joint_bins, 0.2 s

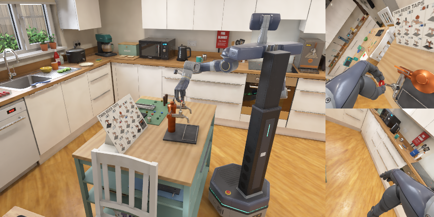R joints 95 24 -43 122 46 -105 -24, 330 -405 256, 0 0 -100, 100 0 0, 96, tips 15 -12 123, 21 106 124, 4 106 125, -13 107 122, -28 104 102. L joints 26 76 79 115 -75 -69 -21, 55 591 306, -11 -6 -99, 50 -87 0, 13, tips 15 -31 124, 23 -57 125, 7 -59 126, -10 -43 56, -22 -42 51. Torso joints 687. Base. Camera -1194 1183 877, 85 -32 -42, -35 -94 0

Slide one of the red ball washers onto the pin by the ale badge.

128 128 128 128 128 128 128 255 128 128 128 128 128 128 128 128 128 128 128 128 128 128 128 122 117 124 114 105 129 145 0 128 128 128 128 128 128 128 128 128 128 128 128 128 128 128 128 128 128 128
